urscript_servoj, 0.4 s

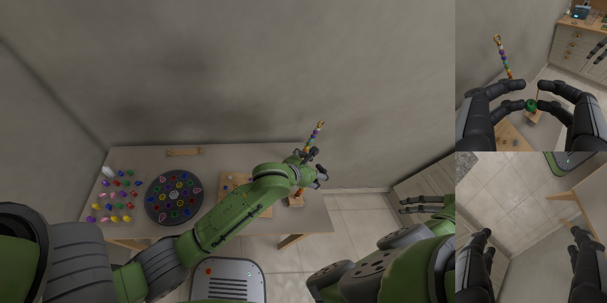R joints 63 5 79 25 127 139 5, 300 -634 219, 0 0 -100, 51 86 0, 126, tips 18 -74 147, 18 74 147, -18 74 147, -18 -74 147. L joints -53 -33 82 67 18 -68 109, 422 -252 309, 52 -67 -53, -79 -61 -1, 15, tips 18 16 130, 18 -15 130, -18 -16 130, -18 16 130. Torso joints 775. Base. Camera 105 2 812, 58 4 -81, 6 -100 0
servoj([1.1034, 0.0849, 1.3716, 0.4354, 2.2135, 2.4227, 0.0793]) # right
rq_move(0) # right
set_thumb([0.018, -0.074, 0.147]) # right
set_index([0.018, 0.074, 0.147]) # right
set_middle([-0.018, 0.074, 0.147]) # right
set_ring([-0.018, -0.074, 0.147]) # right
servoj([-0.9261, -0.5720, 1.4384, 1.1660, 0.3108, -1.1916, 1.9055]) # left
rq_move(224) # left
set_thumb([0.018, 0.016, 0.130]) # left
set_index([0.018, -0.015, 0.130]) # left
set_middle([-0.018, -0.016, 0.130]) # left
set_ring([-0.018, 0.016, 0.130]) # left
set_torso([0.775])
set_base([0.000, 0.000, 0.0000])

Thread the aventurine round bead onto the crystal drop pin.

servoj([1.1030, 0.0825, 1.3743, 0.4362, 2.2128, 2.4239, 0.0789]) # right
servoj([-0.9626, -0.4912, 1.4334, 1.0969, 0.2936, -1.2064, 1.9430]) # left
set_index([0.018, -0.016, 0.130]) # left
set_middle([-0.018, -0.012, 0.129]) # left
set_ring([-0.018, 0.012, 0.129]) # left
